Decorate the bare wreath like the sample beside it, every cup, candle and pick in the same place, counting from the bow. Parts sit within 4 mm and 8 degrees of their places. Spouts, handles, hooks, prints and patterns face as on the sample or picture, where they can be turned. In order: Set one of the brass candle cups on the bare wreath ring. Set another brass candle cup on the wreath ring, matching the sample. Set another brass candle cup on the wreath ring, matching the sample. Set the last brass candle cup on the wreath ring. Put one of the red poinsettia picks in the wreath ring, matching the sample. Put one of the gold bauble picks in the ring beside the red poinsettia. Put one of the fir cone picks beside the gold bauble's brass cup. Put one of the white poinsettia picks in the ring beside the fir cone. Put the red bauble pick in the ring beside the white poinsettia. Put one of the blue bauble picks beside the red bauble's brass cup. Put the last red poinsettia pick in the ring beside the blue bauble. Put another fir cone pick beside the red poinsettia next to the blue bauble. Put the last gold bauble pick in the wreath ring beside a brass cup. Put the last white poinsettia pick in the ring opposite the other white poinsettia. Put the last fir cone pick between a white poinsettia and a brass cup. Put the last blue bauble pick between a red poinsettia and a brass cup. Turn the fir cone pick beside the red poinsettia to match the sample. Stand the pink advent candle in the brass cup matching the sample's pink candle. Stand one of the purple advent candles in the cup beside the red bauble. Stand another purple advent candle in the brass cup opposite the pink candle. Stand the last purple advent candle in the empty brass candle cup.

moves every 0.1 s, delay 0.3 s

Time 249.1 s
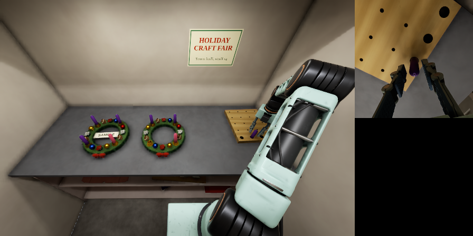C546 R624660376500600500575500434038e582540317

hold
hold
hold
R500500500500500500491
hold
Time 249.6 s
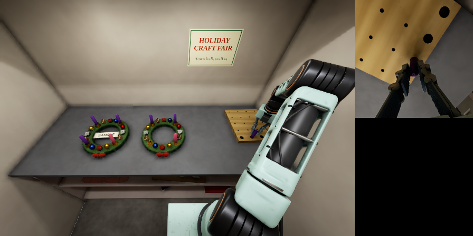C546 R624660376500600500575500434019e582541317

hold
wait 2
R500490500
R500479500
R497468499e496485489
R491464499
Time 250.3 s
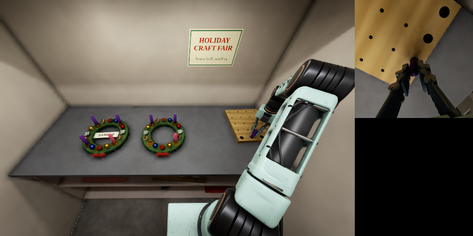C546 R624660376500600500575500434018e582540317

R477464498
R462469497
R454478497
R450486496
R448490496499499501500
